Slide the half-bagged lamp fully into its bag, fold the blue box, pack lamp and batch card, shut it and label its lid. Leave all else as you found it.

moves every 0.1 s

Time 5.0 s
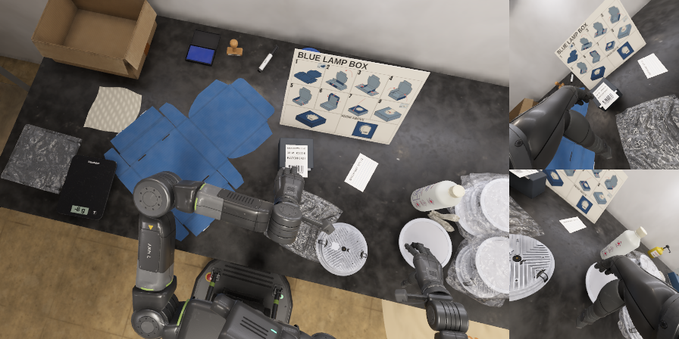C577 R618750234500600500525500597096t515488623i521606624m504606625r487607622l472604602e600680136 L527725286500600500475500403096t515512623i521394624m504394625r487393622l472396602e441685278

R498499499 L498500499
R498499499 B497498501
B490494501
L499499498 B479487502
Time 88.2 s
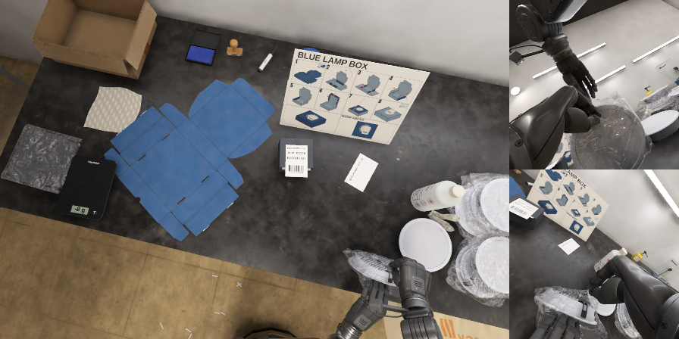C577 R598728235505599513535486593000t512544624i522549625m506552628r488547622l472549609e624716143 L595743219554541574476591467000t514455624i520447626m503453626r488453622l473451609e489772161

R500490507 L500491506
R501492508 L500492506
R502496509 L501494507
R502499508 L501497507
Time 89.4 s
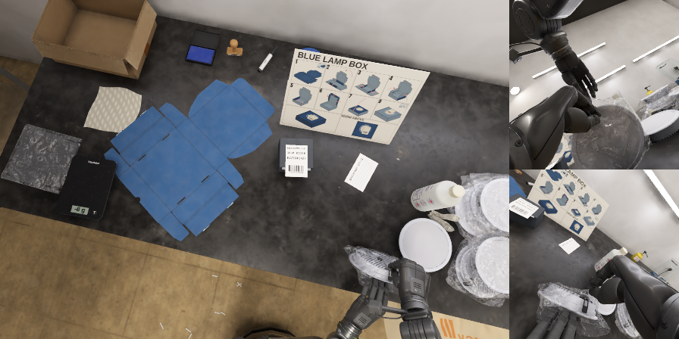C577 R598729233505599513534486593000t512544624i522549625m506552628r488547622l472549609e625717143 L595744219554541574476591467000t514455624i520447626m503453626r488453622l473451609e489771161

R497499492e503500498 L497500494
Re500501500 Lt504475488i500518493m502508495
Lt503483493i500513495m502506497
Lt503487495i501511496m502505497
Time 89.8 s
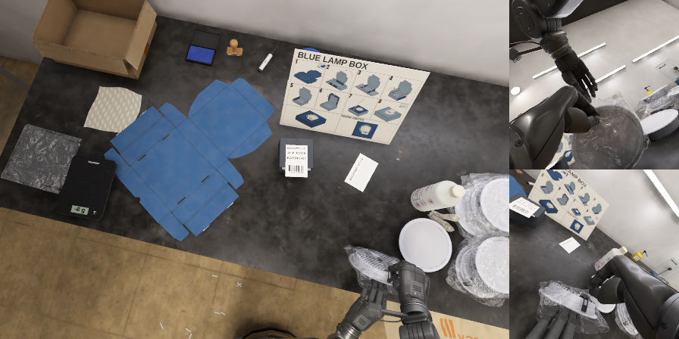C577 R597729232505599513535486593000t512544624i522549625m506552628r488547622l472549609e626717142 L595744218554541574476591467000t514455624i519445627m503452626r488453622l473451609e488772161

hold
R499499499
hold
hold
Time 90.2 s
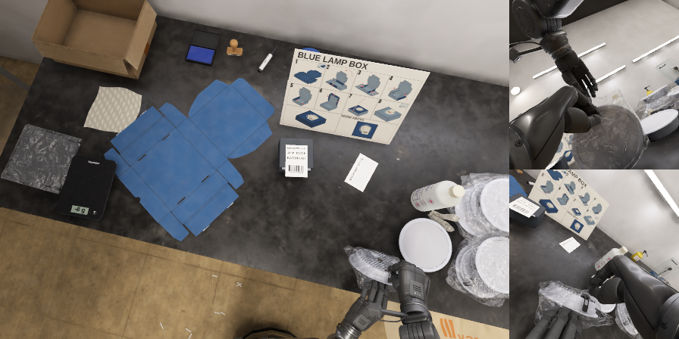C577 R597729232505599513534486593000t512544624i522549625m506552628r488547622l472549609e626717142 L595744218554541574476591467000t515455624i521445627m504452626r488453622l473451609e488772161

hold
hold
hold
R499499499t506527486i497484492m499488492
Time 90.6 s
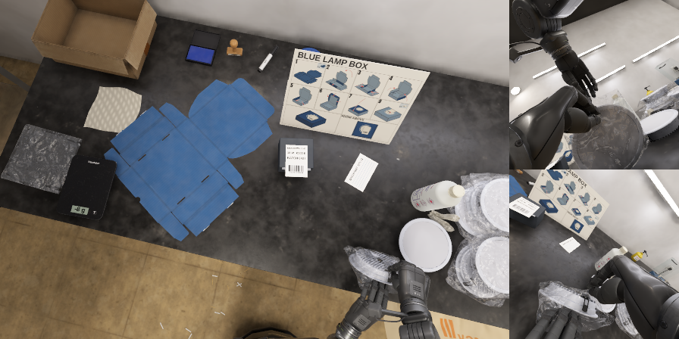C577 R597729232505599513534486593000t512544624i522549625m506552628r488547622l472549609e626717142 L595744218554541574476591467000t515455624i521445627m504452626r488453622l473451609e488772161

Rt505513493i499495497m498498496r499508501l499506501
Rt503491500i500513501m498510499r499515501l498517501
Rt503478501i499522501m498517498r499525501l500525500
Rt504474502i499522500m499516498r501517499l501519499
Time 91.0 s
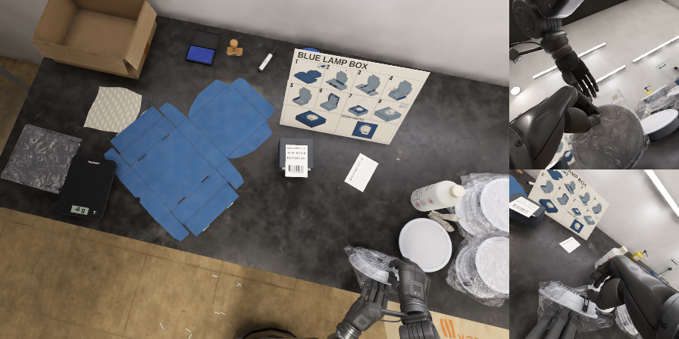C577 R598729232505599513535486593017t515532624i522563626m505564626r487566623l471569610e626717142 L595744218554541574476591467000t515455624i521445627m504452626r488453622l473451609e488772161

Rt501482501i499515499m499512498l502509499
Rt500494500i499505499m499505499r501503499l501503499
Ri500501500
Rl500501500
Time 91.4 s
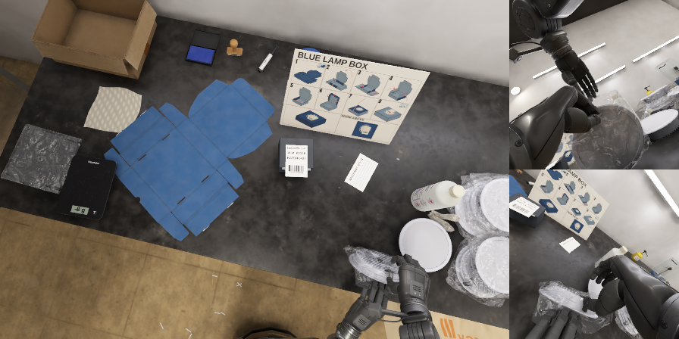C577 R598729232505599513535486593036t515521624i521572625m504572625r488572622l473574609e626717142 L595744218554541574476591467000t515455624i521445627m504452626r488453622l473451609e488772161

Rt500501500
hold
hold
R499495501
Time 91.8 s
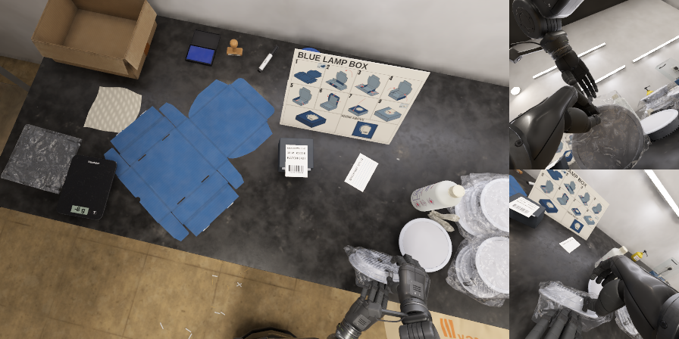C577 R598729232505599513535486593035t515522624i521572625m504572625r488572622l473575609e626717142 L595744218554541574476591467000t515455624i521445627m504452626r488453622l473451609e488772161

R499485505
R499475508501498499500
R496469509504494499500
R492470508507490498500 L498500497
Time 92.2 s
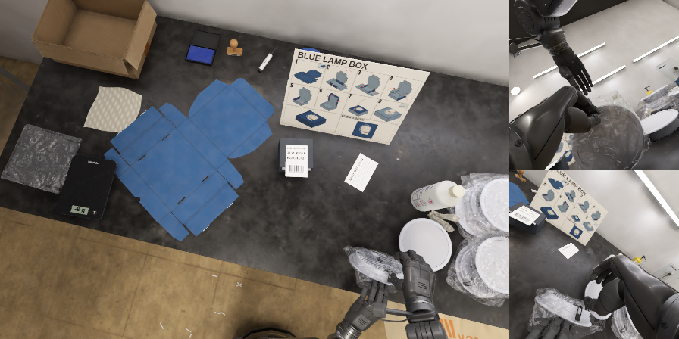C577 R597720235505599516530483594035t515522624i521572625m504572625r488572622l473575609e624713143 L595744218554541574476591467000t515455624i521445627m504452626r488453622l473451609e488772161

R489472507509487498500 L497505491501501499500
R489477506508487498500 L496510485
R493486503505492498500 L495513483502500499500e494513491
R497494501 L495513483e494512491
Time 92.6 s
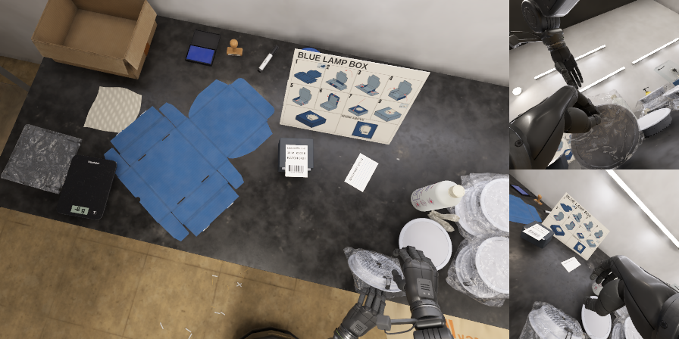C577 R594713238505597525516474595035t515522624i521572625m504572625r488572622l473575609e623711143 L593748213555539574477592469000t515455624i521445627m504452626r488453622l473451609e487776158

L494515484502500499500e494513489
R499498499 L495515485502500498500e494513488
L495516486
L496516487501500498500
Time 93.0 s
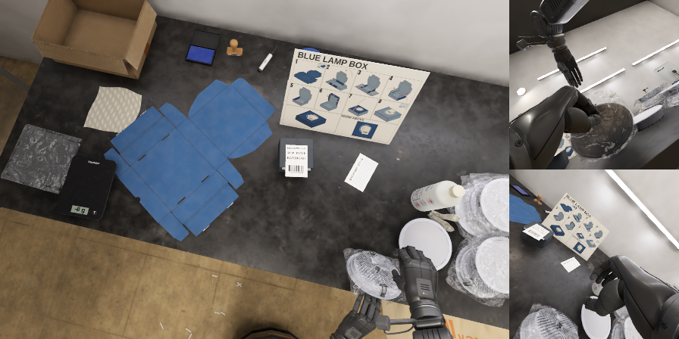C577 R594713238505597525516474595035t515522624i521572625m504572625r488572622l473575609e623711143 L592755207555536575478593471000t515456624i521445627m504452626r488453622l473451609e484781153

L496517488501500499500
L496518489502500499500
L496518490502500499500
L497518490
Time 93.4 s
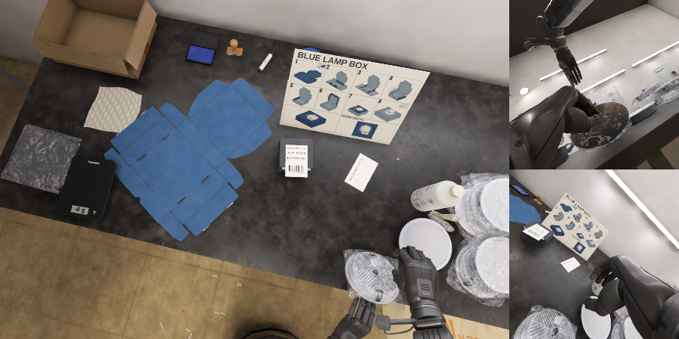C577 R594713238505597525516474595035t515522624i521572625m504572625r488572622l473575609e623711143 L591762203556534576480594473000t515456624i521445627m504452626r488453622l473451609e482785148

L497519491501500499500
L497520492502500499500
L497520494502500498500e496504495
L498517495
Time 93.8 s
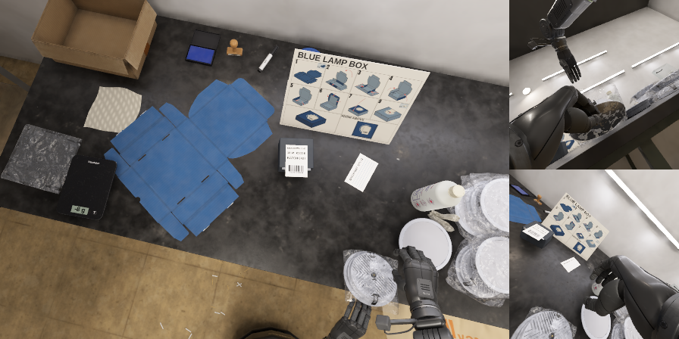C577 R594713238505597525516474595035t515522624i521572625m504572625r488572622l473575609e623711143 L590771200556531577482595475000t515456625i521445627m504452626r488453622l473451609e481788145

L498510497t501482493i499514495m501506497
L499503498t502479491i499516494m501507496
Lt502476489i499517493
Lt503474487i499519492m501509495
Lt503471485i499521491
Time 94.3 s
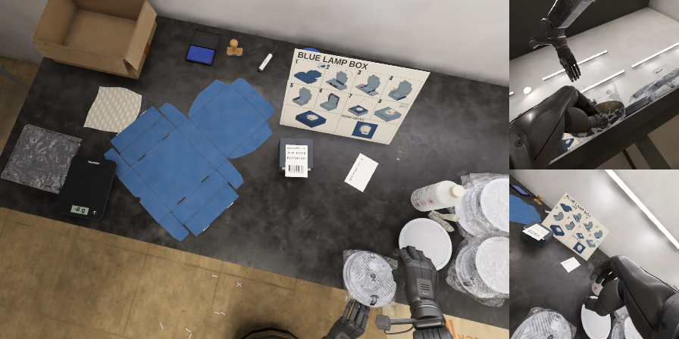C577 R594713238505597525516474595035t515522624i521572625m504572625r488572622l473575609e623711143 L590773200556531577482595475000t516455624i521445627m504452626r488453622l473451609e480789144

Lt503471485
hold
R497498499
L499498500i501522491
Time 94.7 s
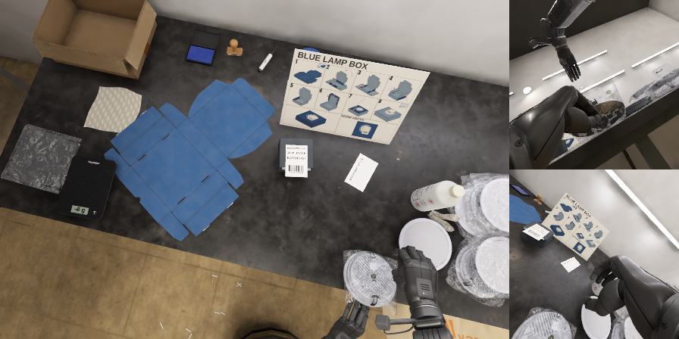C577 R594713238505597525516474595035t515522624i521572625m504572625r488572622l473575609e623711143 L590773200556531577482595475000t516455624i518444627m505452626r488453622l473451609e480789144

hold
hold
L499498499m500510494
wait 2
L499504500501500499500
